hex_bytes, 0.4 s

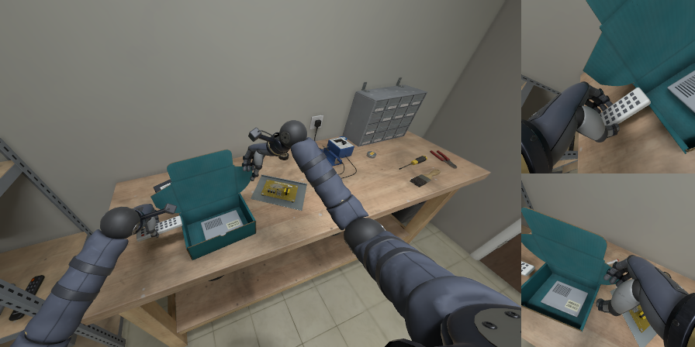R -39 429 518, -34 92 -18, -44 1 90, 40, tips 15 17 125, 21 72 126, 4 72 125, -13 73 122, -28 70 110. L -351 556 380, -3 100 7, 41 8 -91, 35, tips 15 -20 124, 21 -70 126, 4 -70 125, -12 -70 122, -28 -66 109. Base. Camera 679, 0 64 76, 100 0 0

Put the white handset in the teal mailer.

674B266AC80DA367E9C5C8008797E780079F7F48007BB7F48007D78017FC7FC802C678FF7AA7F57EF7DECA87FE81A80C8037E98058067E8803800800800800800800800800800
